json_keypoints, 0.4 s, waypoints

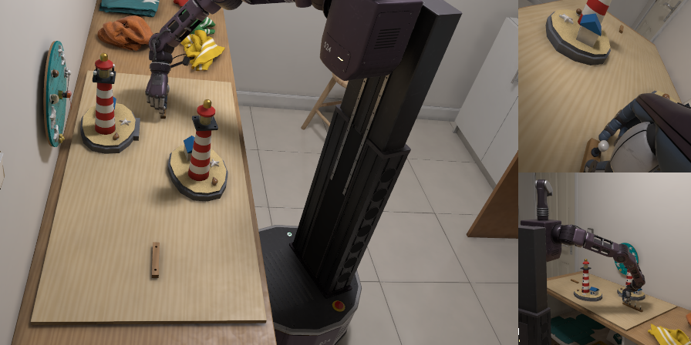R 439 -355 37, -12 8 -99, 54 84 0, 13, tips 12 21 104, 12 58 106, 6 36 62, -8 33 56, -18 33 50. Base. Camera 966 976 1032, -44 -63 -64, -88 45 17
{"arm": {"points": [453.2, -364.1, 155.5, 430.2, -369.1, 36.7, 448.1, -340.9, 36.7], "thumb": [12.5, 21.2, 104.1], "index": [12.5, 58.0, 105.5], "middle": [5.6, 36.5, 62.4], "ring": [-8.3, 33.5, 55.5], "little": [-18.2, 32.9, 49.6]}, "base": [0.0, 0.0, 0.000]}

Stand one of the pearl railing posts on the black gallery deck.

{"arm": {"points": [453.3, -364.1, 155.8, 433.5, -364.1, 37.0, 445.1, -346.0, 37.0], "thumb": [12.5, 29.6, 104.9], "index": [13.6, 47.9, 105.7], "middle": [4.7, 36.2, 61.6], "ring": [-8.3, 33.5, 55.6], "little": [-18.1, 33.0, 49.6]}, "base": [0.1, -0.2, 0.000]}
